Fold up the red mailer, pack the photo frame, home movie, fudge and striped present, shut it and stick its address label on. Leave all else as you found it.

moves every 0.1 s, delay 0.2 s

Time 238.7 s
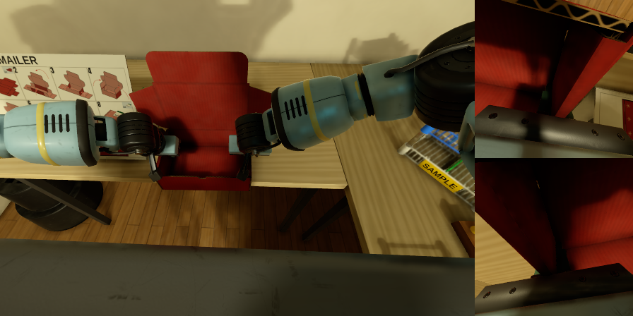C555 R509631340502591541400500504010e568536299 L448631341501592540400499505009e382552288 E502556

hold
hold
R499511502501500500506 L501504501502501500506
R499507501 L501500501500500500500
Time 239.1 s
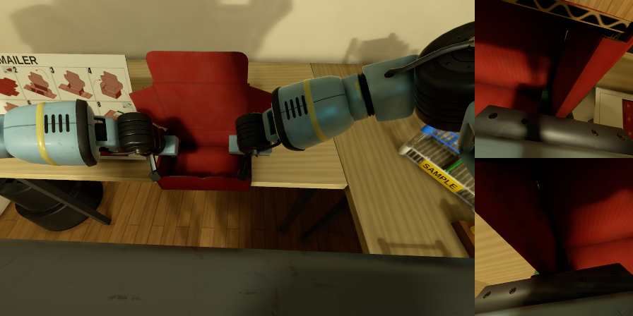C555 R509631340502591541400500504010e568536299 L448630341501592540400499505009e382552287 E502556

R499504501 L505500503
R500501501500500500500 L512500505
R505500503 L520500507
R509500504 L526500508
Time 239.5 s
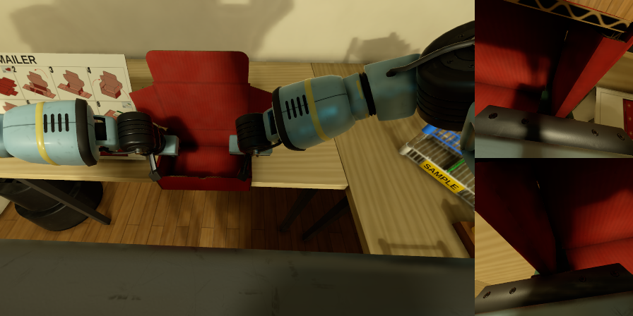C555 R510631339502591541400501505009e569535298 L449630341502592539400499505009e383551287 E502556

R513500504 L531500509
R517500506e521507497 L535500510
R520500507e524508496 L536500510
R522500508 L537500510
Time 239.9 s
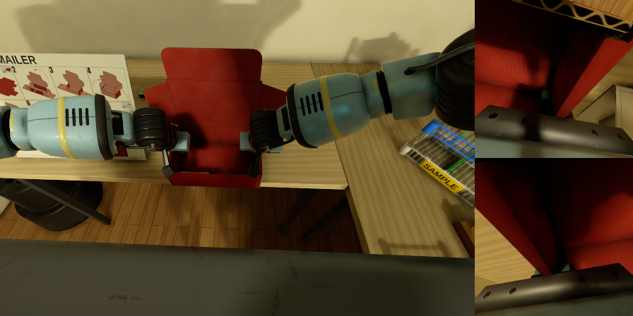C555 R517631341503591540400501506009e574535298 L455630343502592539400500506009e388553291 E502556

R523500508 L536500510501500500500
R524500509501499501500e522504494 L535500510
R525500510e526510492 L534500510
R526500510 L533500510
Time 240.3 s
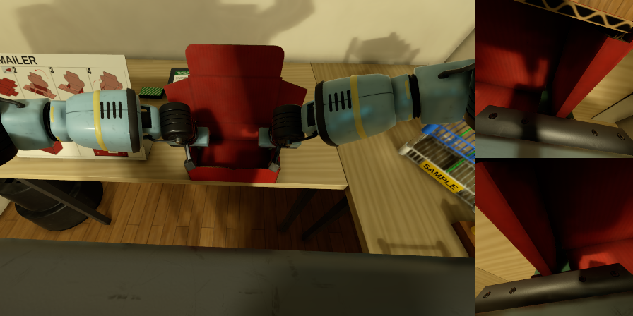C555 R531631346503591540400501506009e585537295 L470631348502592539400500506009e400554297 E502556

R526500509501500500500 L530500509
R524500508 L526500508
R520501507 L521500506
R515501506 L515500505
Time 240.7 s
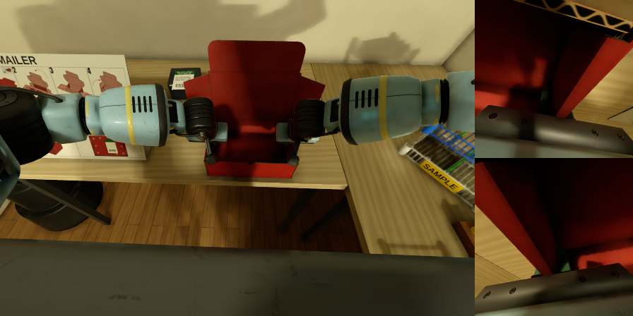C555 R543631350503591541400501506009e595539291 L482630351502592540400500506009e411556302 E502556

R508501503 L508500503500501500500
L503500501
hold
hold
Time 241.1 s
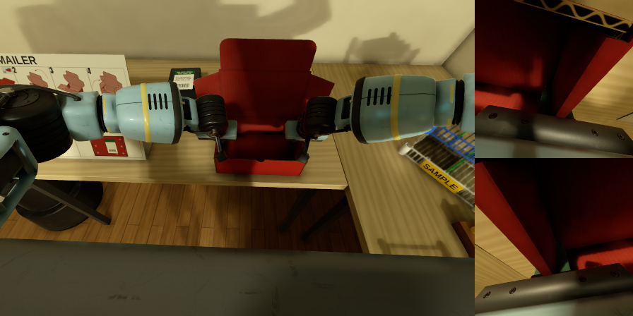C555 R549631352502591541400500506009e599539290 L488630353502592540400500506009e418556303 E502556

R500501501500500500521 L501500500500500500521
hold
hold
L499501500
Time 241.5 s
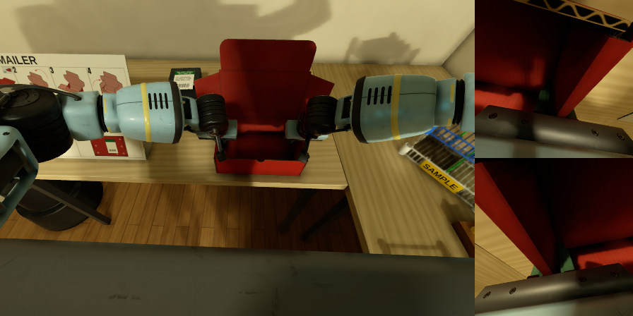C555 R549631352502591541400500505025e599539290 L488630353502592539400500506023e418556303 E502556

L499501500
hold
R499489494499500500500 L499492497
R498466485496501500500 L499477490498501500500e494483501
R498448479492501501520 L500464486496501500500
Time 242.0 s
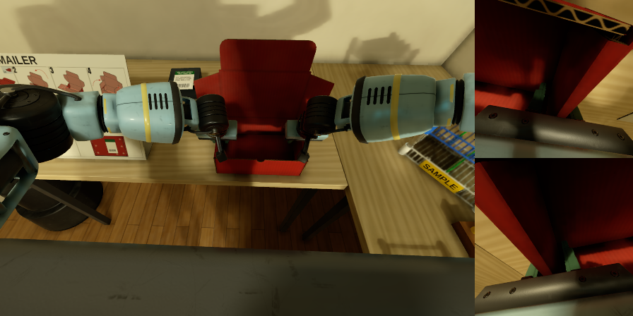C555 R549631351503592540400500505030e599539290 L488630353502592539400500506030e418556303 E502556

R501445477487501501500 L499461484495500500500
R512462471486500501500 L498465484493500500506
R525486462490500500500e529487478 L496466485489499500500
R535503454493500500500e535495473 L496472478488495500500
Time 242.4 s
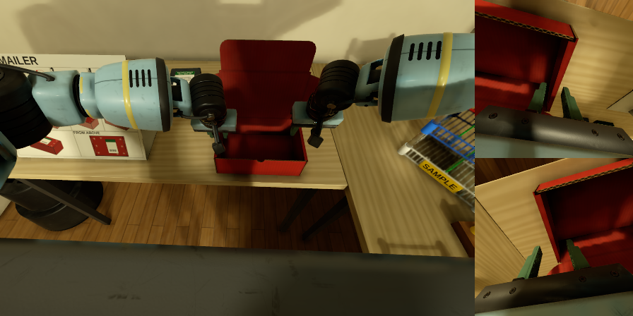C555 R549610343502596528400500507050e604527286 L487615347502594534400500507031e415548304 E502556

R538508451494500500500e539502468 L498483467491489499500
R537508451494500500500e542513463 L498491460493485498500
R537508451494500500500e541518459 L498494458494484498500
R537508452494500500500e539520454 L499494458494484498500
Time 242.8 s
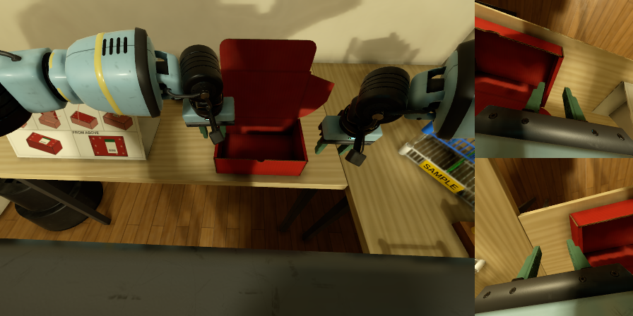C555 R563610322501599517400500506050e618524273 L485605335500598520400501496036e411542303 E502556

R537508452494500500500e534522451 L498494458493484498500
R537507452495500500500 L499492459493484498500
R537508452494500500500 L499494458493485498500
R537509451494500500500 L499495457493485499500
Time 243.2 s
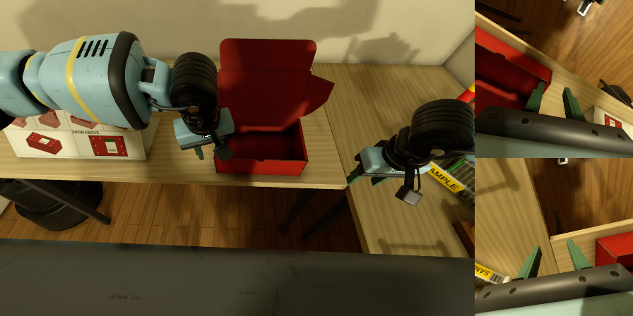C555 R579613301500600509400500506050e635533253 L484601316499599511404502471036e408541302 E502556

R537507452494500500500 L499493458494484498500e498497499
R528506463 L499495468495488499500
R513503483498500499500 L499497485497494500500
hold
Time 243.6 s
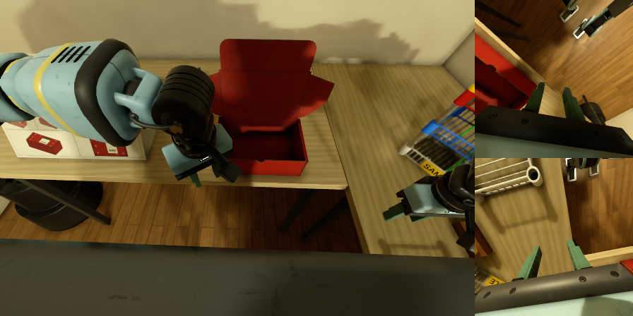C555 R595616279499600501400499506050e644541225 L483598298500600502413501450036e406540301 E502556

R500500502499500500500
hold
hold
hold
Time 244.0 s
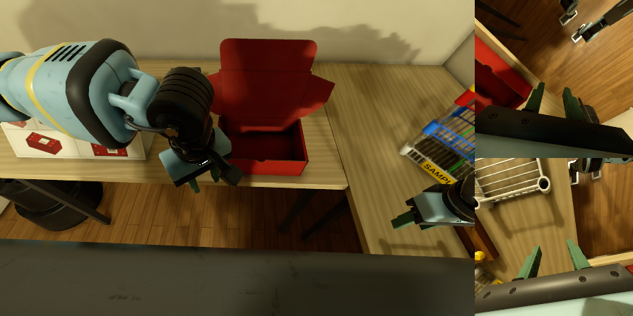C555 R596616277500600500400500506050e644543218 L483598296500600500415499447036e406540300 E502556

L500501500
L500500499
hold
hold
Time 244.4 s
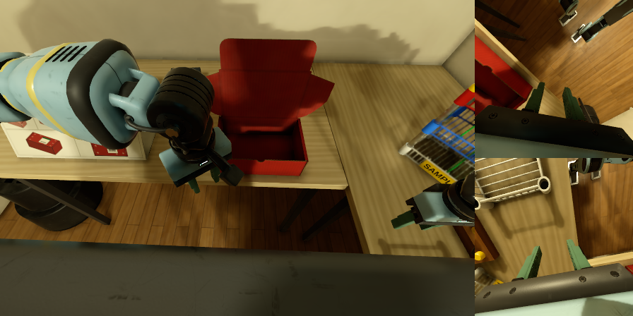C555 R596616277500600500400500506050e644543219 L483598296499600500415499448036e406540301 E502556

hold
hold
R500494501e500494500 L500494501501500499500e499503498
R501484501501500500500e500485499 L500484501e499501495
R501476501502500499500e499478497 L500476501501500500500e500495492
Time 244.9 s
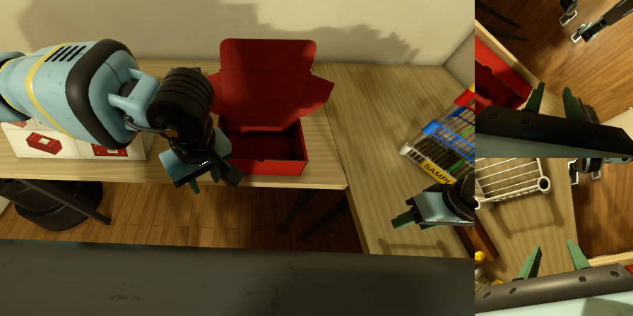C555 R596616277500600500400500506050e644543219 L483598296499600500415499448036e406540301 E502556

R500472501e499477497 L500472500501500500500e501489491
R500477500500500500500e499480499 L500477500501500500500e501487490
R500481500e499483498 L500481500e501486489
R500483499e498487497 L500482500e501485488
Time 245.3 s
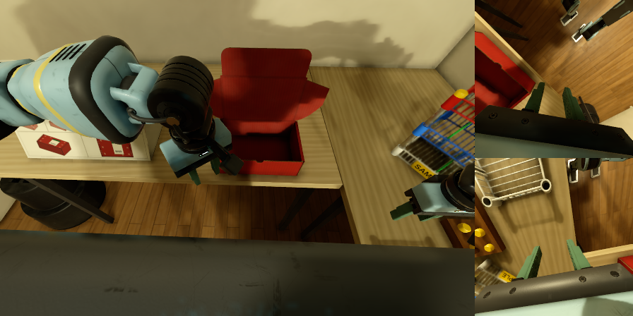C555 R597614283501600502400500506050e644544223 L483596301500600502415501448036e406546303 E502556

R500488498e497491498 L499486499499500500500e501487486
R500498496497500500500e496497500 L499495499498500500500e501493484
R500508496496500500500e497504502 L500503499498500500500e501501490
Le501504498
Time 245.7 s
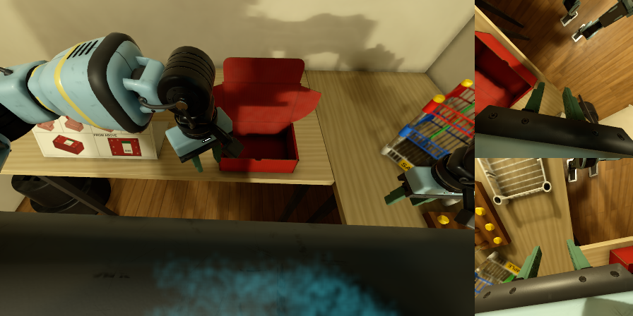C555 R597615292500600504400500506050e644547230 L484598310500600502415501448036e406550306 E502556

hold
R500496500
R500498499500500500500
B501501500
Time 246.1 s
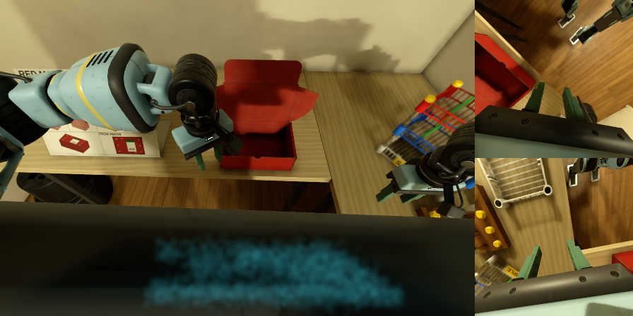C555 R597621294500600500400500506050e643551234 L484602313500600499415500448036e407554307 E502556

B506504499
B513510497
B521516495
B528521494
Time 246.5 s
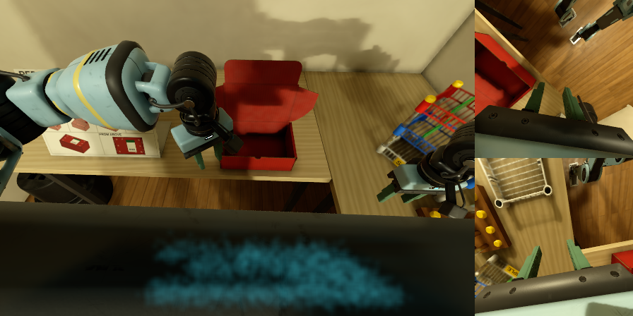C555 R597620295500600500400500506050e643551235 L484602313500600500415500448036e406553308 E502556

R498499502 B534526493
B539529492
B543532491
B546534491
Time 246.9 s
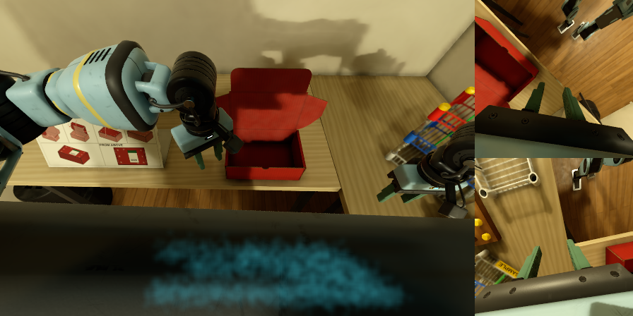C555 R597620295500600500400500506050e643551234 L484602313500600500415500448036e406553308 E502556

B547535491
B546534490
B544533490
B542531491
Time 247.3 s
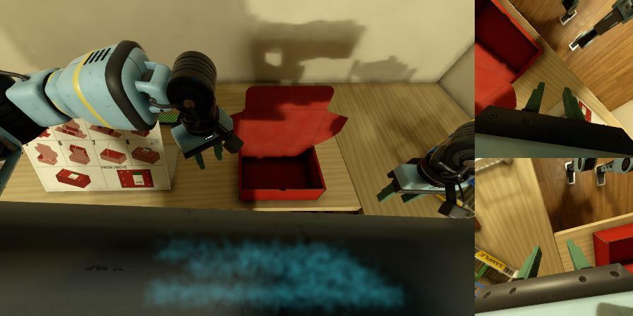C555 R597620294500600500400500506050e644551234 L484602313500600500415500448036e407553308 E502556

B538528493
B532524494
B526519495
B519514496
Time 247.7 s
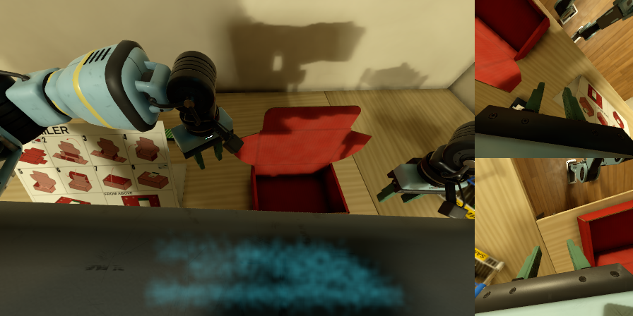C555 R597620294500600500400500506050e644551234 L484602313500600500415500448036e407553307 E502556

B511509497
hold
hold
hold
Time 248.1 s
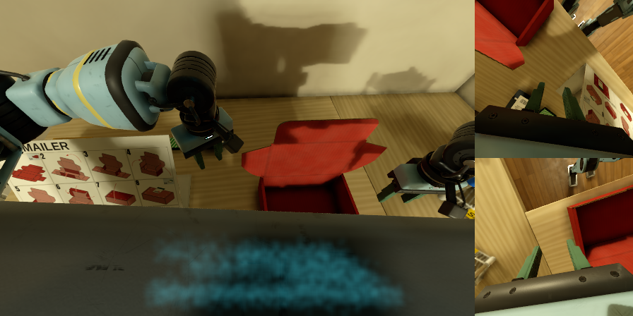C555 R597620294500600500400500506050e643551234 L484602313500600500415500448036e407553308 E502556

hold
hold
hold
hold
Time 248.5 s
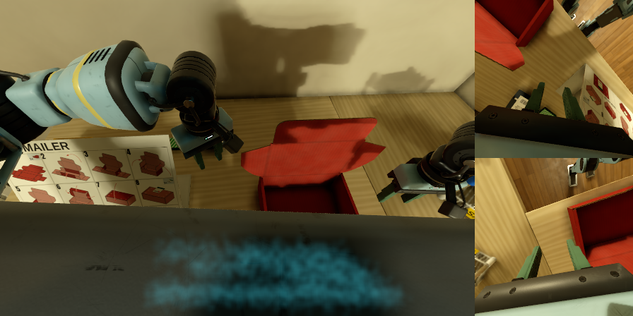C555 R597620295500600500400500506050e643551235 L484602313500600500415500448036e406553308 E502556

hold
L493501525500496500500
L486503551500492500500
L482503560500491500500
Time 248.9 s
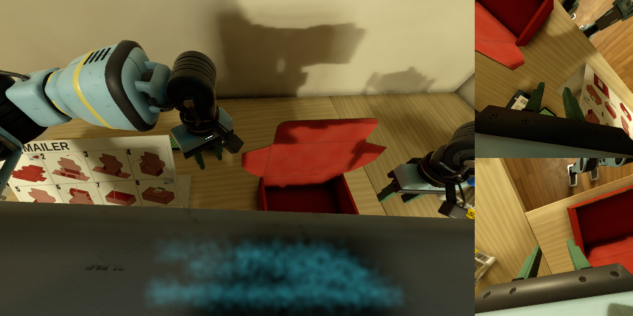C555 R597620295500600500400500506050e643551234 L484602313500600500415500448036e406553308 E502556

L481503559500491500500
L475503550501488500500
L465503540501485500500
L452503528501481500500
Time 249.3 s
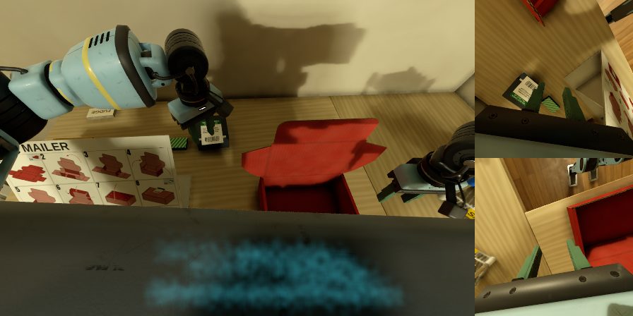C555 R597620294500600500400500506050e644551234 L479603334500600499421500439036e406553307 E502556

L443504518500478500500
L440504513500477500500
L440504513501477500500
L441504513501478500500
